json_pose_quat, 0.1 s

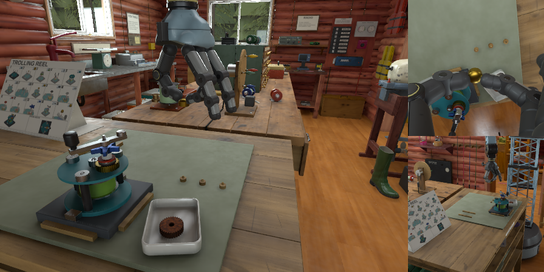R 712 -122 1107, 0 -1 -100, -93 37 0, 14, tips 0 -21 158, 30 99 174, 0 16 160, -30 98 175. Camera 551 377 1223, 21 -91 -35, -97 -23 1
{"arm": {"position": [0.712, -0.122, 1.107], "rotation": [0.003, 0.559, -0.829, 0.003], "gripper": 0.014, "thumb": [0.000, -0.021, 0.158], "index": [0.030, 0.099, 0.174], "middle": [0.000, 0.016, 0.160], "ring": [-0.030, 0.098, 0.175]}}

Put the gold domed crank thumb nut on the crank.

{"arm": {"position": [0.744, -0.078, 1.108], "rotation": [0.000, 0.601, -0.799, 0.004], "gripper": 0.000, "thumb": [0.000, -0.013, 0.154], "index": [0.030, 0.096, 0.176], "middle": [0.000, 0.005, 0.154], "ring": [-0.030, 0.096, 0.176]}}
